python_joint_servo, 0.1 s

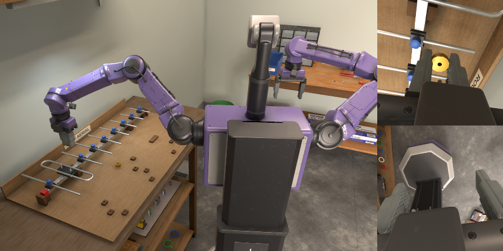R joints 151 51 60 117 -12 -115 95, 381 -188 300, 0 0 -100, 0 -100 0, 94. L joints 138 33 -83 81 65 -80 84, 184 745 148, 0 0 -100, 30 95 0, 24. Torso joints 645. Base. Camera -814 158 859, 85 6 -52, 7 -100 -1
right.servo_j([2.632, 0.894, 1.051, 2.042, -0.206, -1.999, 1.656])
right.gripper.move(0.094)
left.servo_j([2.403, 0.581, -1.443, 1.411, 1.129, -1.393, 1.469])
left.gripper.move(0.024)
torso.move(0.645)
base.move(0.000, 0.000, 0.000)

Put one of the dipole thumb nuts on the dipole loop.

left.servo_j([2.456, 0.657, -1.549, 1.431, 1.138, -1.376, 1.496])
left.gripper.move(0.000)
